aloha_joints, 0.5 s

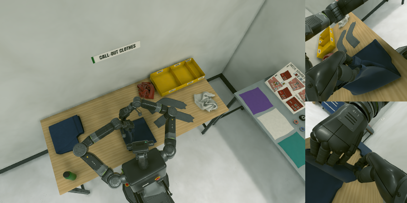R joints 97 35 -69 92 115 -69 -34, 495 -32 185, 0 19 -98, 0 98 19, 0, tips 16 51 119, 20 60 126, 4 55 125, -13 51 122, -28 53 109. L joints 117 26 -87 108 113 -64 -8, 381 -30 183, -1 10 -99, 1 99 10, 0, tips 18 -49 119, 16 -63 126, 4 -54 124, -13 -54 121, -28 -55 109. Torso joints 187. Base. Camera -162 100 1736, 40 -25 -88, -46 -89 4
[2.049, 0.459, -1.520, 1.891, 1.979, -1.122, -0.133, 0.00, 0.018, -0.049, 0.119, 0.016, -0.063, 0.126, 0.004, -0.054, 0.124, -0.013, -0.054, 0.121, -0.028, -0.055, 0.109, 1.691, 0.614, -1.202, 1.609, 2.002, -1.209, -0.588, 0.00, 0.016, 0.051, 0.119, 0.020, 0.060, 0.126, 0.004, 0.055, 0.125, -0.013, 0.051, 0.122, -0.028, 0.053, 0.109, 0.187, 0.000, 0.000, 0.000]

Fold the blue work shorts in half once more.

[2.066, 0.161, -1.595, 1.711, 1.917, -1.104, -0.035, 0.00, 0.021, -0.073, 0.105, 0.020, -0.039, 0.116, 0.005, -0.047, 0.120, -0.012, -0.053, 0.121, -0.028, -0.056, 0.109, 1.523, 0.846, -1.119, 1.640, 2.167, -1.188, -0.856, 0.00, 0.020, 0.074, 0.105, 0.020, 0.035, 0.115, 0.004, 0.046, 0.120, -0.013, 0.051, 0.121, -0.028, 0.053, 0.109, 0.186, 0.000, 0.000, 0.000]
